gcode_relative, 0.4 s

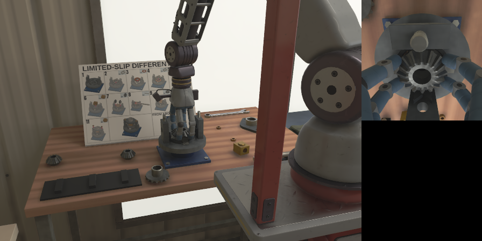R 668 203 88, -1 1 -100, 100 1 -1, 54, tips 19 -35 146, 18 35 146, -18 35 146, -18 -35 146. Base. Camera -237 421 496, 90 -21 -37, -24 -97 -2

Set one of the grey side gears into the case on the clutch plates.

G91 G1 X0.4 Y0.1 Z-2.3 A0.0 B0.0 C0.0 S41.4
M100 (thumb) 0.3 -18.4 4.6
M100 (index) -1.0 25.1 6.0
M100 (middle) -1.0 25.0 5.9
M100 (ring) -1.0 -25.0 6.9
